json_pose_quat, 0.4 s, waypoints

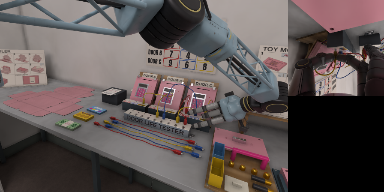R 859 391 77, -29 77 -58, -94 -34 2, 4, tips 0 -16 158, 30 94 176, 0 11 160, -30 94 176. Base. Camera 375 -188 402, 27 90 -34, 96 -27 5
{"arm": {"position": [0.859, 0.391, 0.077], "rotation": [0.259, -0.724, 0.514, 0.381], "gripper": 0.004, "thumb": [0.000, -0.016, 0.158], "index": [0.030, 0.094, 0.176], "middle": [0.000, 0.011, 0.160], "ring": [-0.030, 0.094, 0.176]}, "base": [0.000, 0.000, 0.000]}

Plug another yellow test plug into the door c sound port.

{"arm": {"position": [0.861, 0.392, 0.069], "rotation": [0.235, -0.749, 0.479, 0.392], "gripper": 0.000, "thumb": [0.000, 0.000, 0.148], "middle": [0.000, -0.014, 0.143]}}
